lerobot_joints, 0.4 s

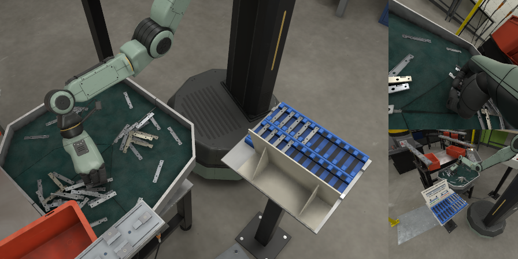R joints -16 35 57 38 -82 -78, 642 295 -3, 0 3 -100, -3 100 3, 0, tips 22 43 128, 24 70 130, 8 52 88, -13 49 78. Torso joints 452. Base. Camera 620 923 1010, -26 -52 -81, -89 45 -1
{"j1.pos": -15.8, "j2.pos": 35.1, "j3.pos": 56.8, "j4.pos": 37.7, "j5.pos": -82.4, "j6.pos": -77.8, "grip.pos": 0, "thumb_x.pos": 22.0, "thumb_y.pos": 43.1, "thumb_z.pos": 128.3, "index_x.pos": 24.4, "index_y.pos": 69.5, "index_z.pos": 130.0, "middle_x.pos": 8.3, "middle_y.pos": 52.1, "middle_z.pos": 87.8, "ring_x.pos": -13.4, "ring_y.pos": 48.5, "ring_z.pos": 78.5, "t1.pos": 452.3, "forward.pos": 0.0, "left.pos": 0.0, "turn_left.pos": 0.0}

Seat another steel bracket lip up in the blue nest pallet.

{"j1.pos": -15.8, "j2.pos": 34.8, "j3.pos": 59.3, "j4.pos": 37.5, "j5.pos": -84.3, "j6.pos": -76.4, "grip.pos": 0, "thumb_x.pos": 22.9, "thumb_y.pos": 49.0, "thumb_z.pos": 126.4, "index_x.pos": 25.3, "index_y.pos": 63.6, "index_z.pos": 128.3, "middle_x.pos": 8.3, "middle_y.pos": 52.2, "middle_z.pos": 81.9, "ring_x.pos": -13.3, "ring_y.pos": 48.6, "ring_z.pos": 73.6, "t1.pos": 452.2, "forward.pos": 0.0, "left.pos": 0.0, "turn_left.pos": 0.0}
